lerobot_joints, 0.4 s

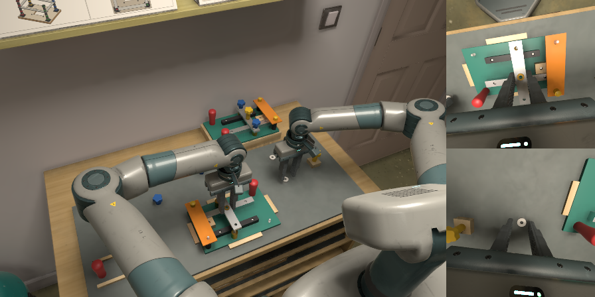R joints 89 45 -102 104 -94 78 -120, 595 -249 45, 0 0 -100, 0 100 0, 37. L joints 90 21 -95 111 -92 85 -91, 521 28 97, -1 0 -100, 0 100 0, 27. Torso joints 677. Base. Camera -33 321 1014, 62 -30 -72, -41 -91 3
{"right_j1.pos": 88.8, "right_j2.pos": 44.5, "right_j3.pos": -101.7, "right_j4.pos": 104.1, "right_j5.pos": -94.2, "right_j6.pos": 78.0, "right_j7.pos": -119.7, "right_grip.pos": 29, "left_j1.pos": 89.8, "left_j2.pos": 21.3, "left_j3.pos": -95.1, "left_j4.pos": 110.6, "left_j5.pos": -92.0, "left_j6.pos": 85.0, "left_j7.pos": -90.7, "left_grip.pos": 21, "t1.pos": 676.9, "forward.pos": 0.0, "left.pos": 0.0, "turn_left.pos": 0.0}

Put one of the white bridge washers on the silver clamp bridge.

{"right_j1.pos": 88.7, "right_j2.pos": 44.1, "right_j3.pos": -101.6, "right_j4.pos": 104.0, "right_j5.pos": -94.2, "right_j6.pos": 78.0, "right_j7.pos": -119.4, "right_grip.pos": 29, "left_j1.pos": 89.8, "left_j2.pos": 21.6, "left_j3.pos": -95.1, "left_j4.pos": 110.8, "left_j5.pos": -92.0, "left_j6.pos": 85.0, "left_j7.pos": -90.7, "left_grip.pos": 16, "t1.pos": 676.9, "forward.pos": 0.1, "left.pos": -0.1, "turn_left.pos": 0.0}
